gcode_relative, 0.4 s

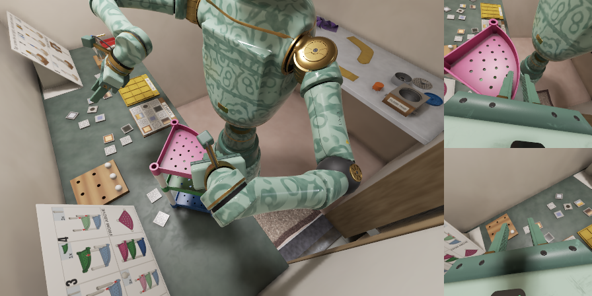R 513 -205 322, 67 -38 -64, -50 -87 0, 40. L 406 213 312, -41 -65 -64, -85 53 1, 20. Base. Camera 587 415 754, -41 -38 -83, -71 70 3

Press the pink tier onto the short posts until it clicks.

T2 G91 G1 X33.0 Y-38.1 Z17.4 A4.2 B-2.5 C-0.1 S20.2
